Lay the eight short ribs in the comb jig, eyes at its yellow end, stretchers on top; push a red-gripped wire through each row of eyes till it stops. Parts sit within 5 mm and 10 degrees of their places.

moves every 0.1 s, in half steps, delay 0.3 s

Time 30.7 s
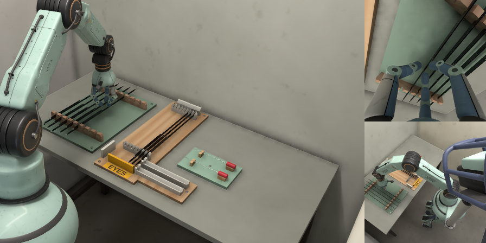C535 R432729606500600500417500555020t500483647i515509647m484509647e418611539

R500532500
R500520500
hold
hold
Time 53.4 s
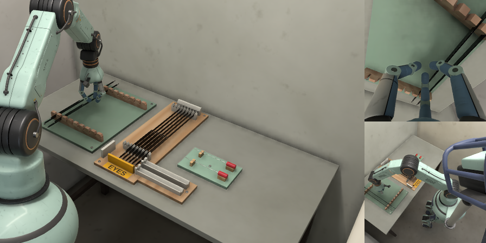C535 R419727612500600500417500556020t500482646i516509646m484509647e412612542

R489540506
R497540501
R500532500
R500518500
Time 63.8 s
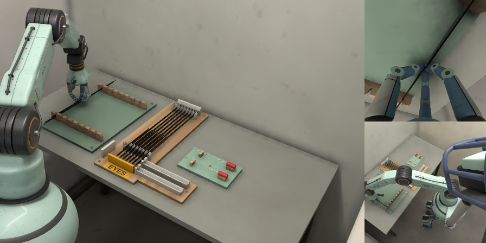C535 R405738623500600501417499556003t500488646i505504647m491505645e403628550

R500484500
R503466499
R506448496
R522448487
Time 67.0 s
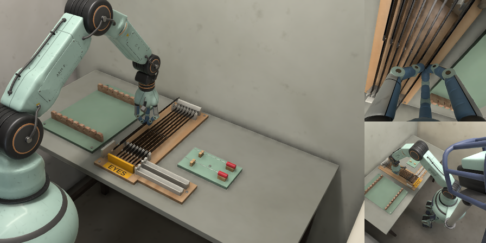C535 R477733579500600501417499555000t500490645i505504646m493505644e440609529

R500510500t500498500i502501500m498501500
Rt500496500i503502500m497502500
R501498498t500495500i508504500m496502500
Rt500493500i509504500m495502501
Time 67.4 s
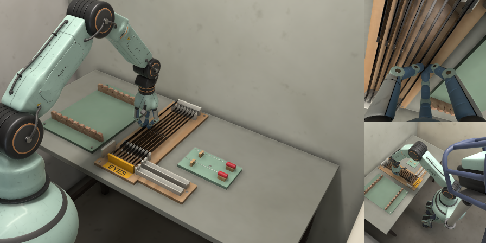C535 R477736579499600501416499555003t500488646i506505646m492505645e441611530

R500498500t500493501i507502500m495502501
Rt500494501
Rt500496502m498501501
Rt500502501
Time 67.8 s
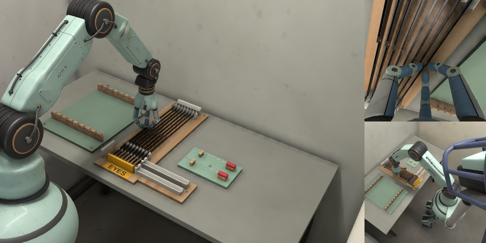C535 R477736579499600501416499555015t500483645i513509646m488507645e441611530

hold
R500492500
R500478500t500502499
R507468494500502500500t500491499i509505500m491505500
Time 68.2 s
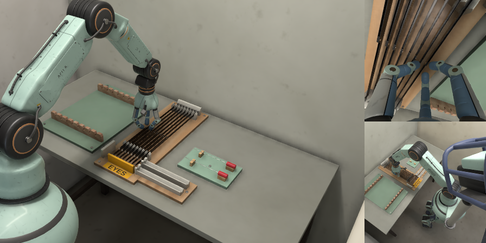C535 R477736579499600501416499555021t500480647i515509646m485509646e441611530

R517462483500506500500t500490500
R528466477500514500500
R535484471498526499500m496502500
R544496464498534499500
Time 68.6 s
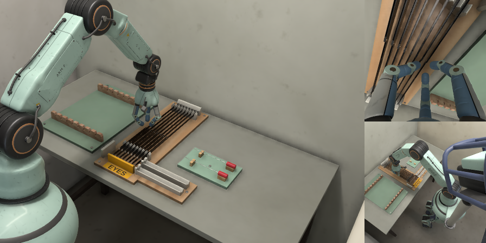C535 R478731578499600501417499556028t500477646i519511646m481511646e441609528

R551500458500536500500
R555500453500536500500
R556500451500536500500
R555500453500534500500
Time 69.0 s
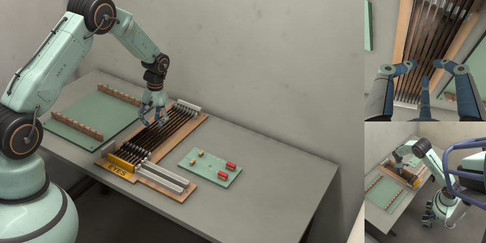C535 R486727571499600500430499572040t500472647i524514646m476514647e443606524

R555500453500536500500
R555500453500536500500
R558500452498536499500
R558500452498536499500
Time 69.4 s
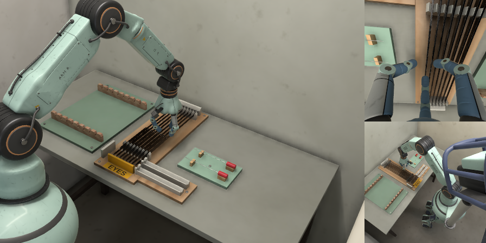C535 R498727561499600501452499588040t500472647i524514646m476514647e450606519

R556500451500536500500
R555500453500534500500
R555500453500534500500
R555500453500536500500
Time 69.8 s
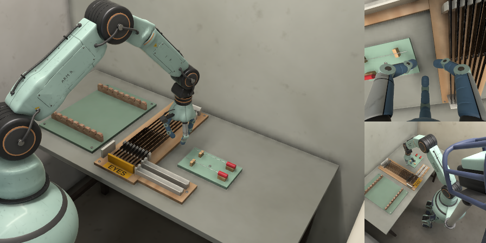C535 R511727550499600501478499598040t500472647i524514646m476514647e456607514

R555500453499536497500
R555500453499536497500
R556500451500536500500
R558500452500536500500
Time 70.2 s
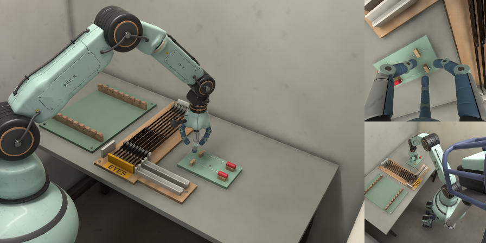C535 R523727539499600501505499600040t500472647i524514646m476514647e463610508

R558500452500536500500
R552502456500534500500
R548502461498534499500
R538508468499528497500
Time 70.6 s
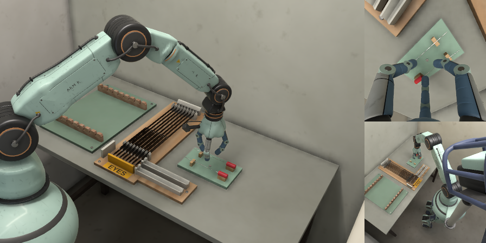C535 R535727528499600501532499595040t500472647i524514646m476514647e469613502

R529518475501518498500
R522530483500510500500
R510542491
R503544497
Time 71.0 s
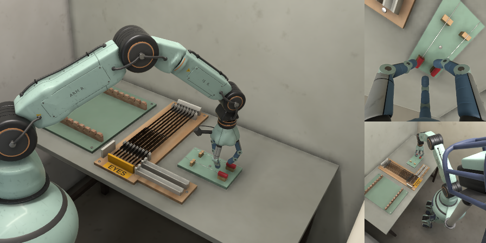C535 R545728520500600501553499585040t500472647i524514646m476514647e475618498

R500538500
R499524502
R499510502
R500502500
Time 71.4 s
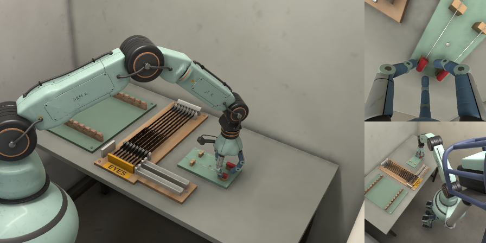C535 R547737518499600501555500583040t500472647i524514646m476514647e478625497

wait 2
R502498501
R504498501498500499500t500506500i497498500m504498500
hold
Rt500503500i497498500m504498500
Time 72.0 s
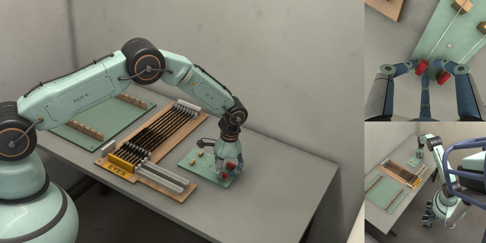C535 R547739518500600501555499583040t500472647i524514646m476514647e479627497

Rt500500499i496498500m504497500
Rt500499499m504497500
Ri496498500m504497500
Ri496498500m504498500
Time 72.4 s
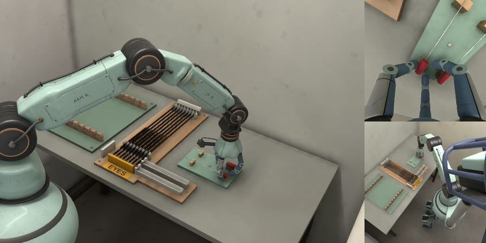C535 R547739518500600500555500583033t500475647i522512646m479512647e479627498

Ri496498500m505498500
Ri496498500m505498500
Ri496498500m505497500
Ri496498500m505497500
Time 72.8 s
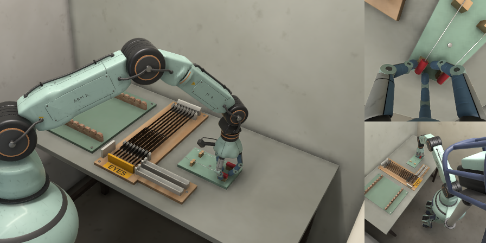C535 R547739519500600500555500583028t500473647i517510646m484509647e479627498

Ri496498500m505497500
Ri496497500m505497500
Ri496497500m505497499
Ri496497500m505496499
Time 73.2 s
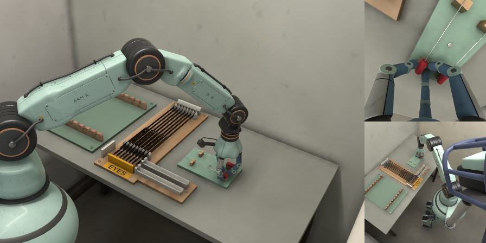C535 R547739519500600500555500583020t500473647i513508646m489506647e479627498

Ri496497500
Ri495497500
Rt500502499i497498498m504497497
Rt500505499i494496496m508495495
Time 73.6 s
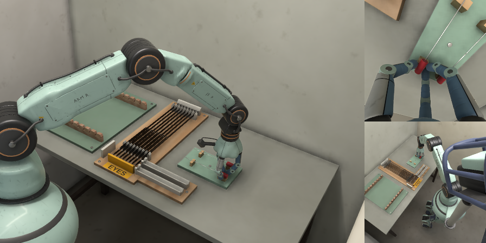C535 R548739519500600500555500583014t500473647i509505647m493505648e479627498

R498502499t500506498i493496495m509494494
Rt500506498i492495495m510494494
R498500499t500507498i491494495m511493494
R498498499t500507498i490494494m512492493
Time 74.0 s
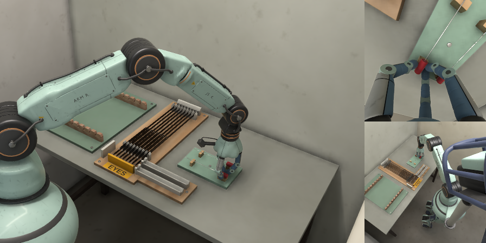C535 R548739519500600500555500583012t500474646i507504647m494504647e479627498

R500490500t500508498i489493493m513492492
R498480499m513491492
R493464497t500508497i488493493
R483456493
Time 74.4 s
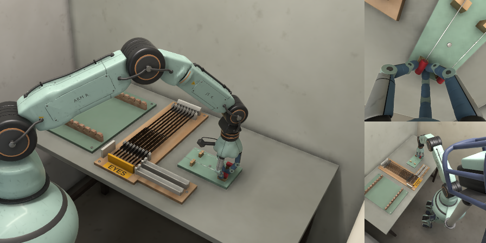C535 R547739519500600500555500583010t500476646i507505647m495504647e479627498

R462468487
R442484484
R428494480
R421498477
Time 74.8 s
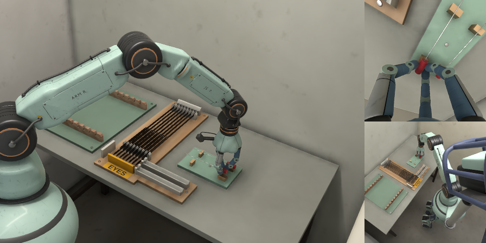C535 R546732518500600500555500583009t500476646i507503647m495503647e476621497

R420498475
R420498475
R421500476
R426502475
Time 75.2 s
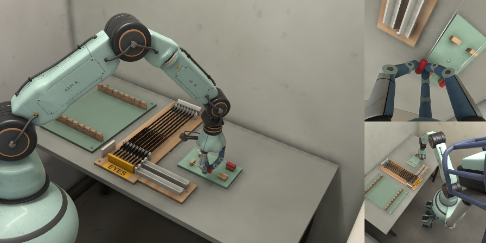C535 R531730514500600500555500583009t500476646i507503647m495503647e469608496

R439508470
R455514467
R472514474
R484510481
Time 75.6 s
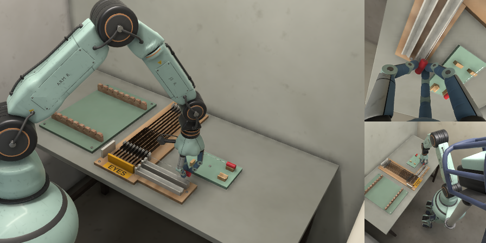C535 R514730509500600500555500583009t500476646i507503647m495503647e461599495

R495504491
R499502497
hold
hold
